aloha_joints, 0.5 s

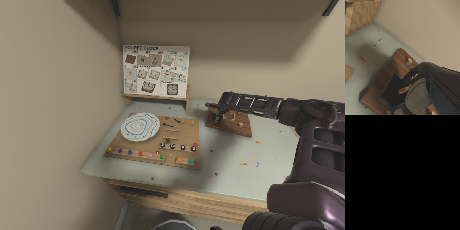R joints 105 68 -123 91 57 -58 79, 532 -431 71, -1 0 -100, 76 -65 -1, 35, tips 13 6 105, 13 69 105, 5 38 53, -9 35 47, -18 35 42. Torso joints 600. Base. Head -18 41. Camera 131 -29 529, 72 -23 -66, -30 -95 0
[1.839, 1.178, -2.150, 1.594, 1.000, -1.020, 1.374, 0.43, 0.013, 0.006, 0.105, 0.013, 0.069, 0.105, 0.005, 0.038, 0.053, -0.009, 0.035, 0.047, -0.018, 0.035, 0.042, 0.600, 0.000, 0.000, 0.000, -0.307, 0.719]

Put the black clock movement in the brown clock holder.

[1.702, 1.126, -2.078, 1.068, 1.323, -0.764, 0.838, 0.24, 0.014, 0.026, 0.103, 0.015, 0.050, 0.102, 0.005, 0.038, 0.053, -0.009, 0.036, 0.047, -0.018, 0.035, 0.042, 0.600, 0.000, 0.000, 0.000, -0.304, 0.719]
